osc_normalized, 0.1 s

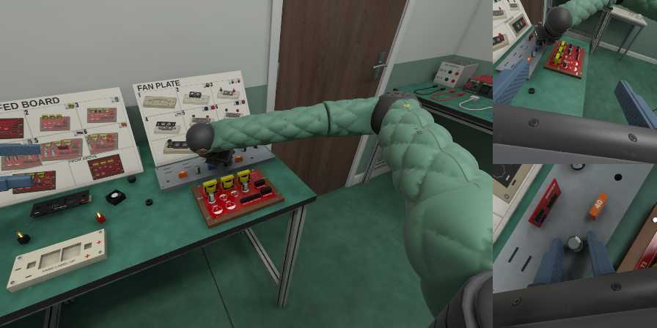R 802 -283 37, 41 -46 -79, -75 -66 0, 31. L 634 162 280, 6 -96 -27, -100 -7 4, 110. Base. Camera 140 -38 542, 72 -36 -59, -45 -90 0

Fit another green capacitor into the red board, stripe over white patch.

[0.000, 0.000, 0.000, 0.000, 0.000, 0.000, 1.00, 0.000, 0.000, 0.000, 0.000, 0.000, 0.000, -1.00, 0.000, 0.000, 0.000]
